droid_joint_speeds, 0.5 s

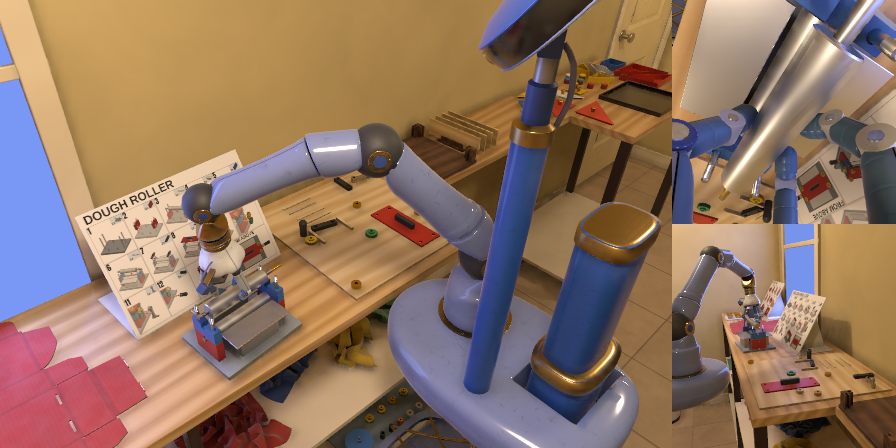R joints -52 38 4 74 -12 74 52, 401 401 127, 7 -17 -98, 99 12 5, 30, tips 0 -31 147, 16 11 144, -16 11 144. Torso joints 517. Base. Camera -395 796 909, 62 -53 -58, -66 -75 -1

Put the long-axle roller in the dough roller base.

[0.00, 0.03, 0.00, 0.04, 0.00, -0.07, 0.02, 0.89, 0.000, -0.002, 0.000, 0.000, 0.002, 0.000, 0.000, 0.002, 0.002, 0.000, 0.000, 0.000, 0.000]
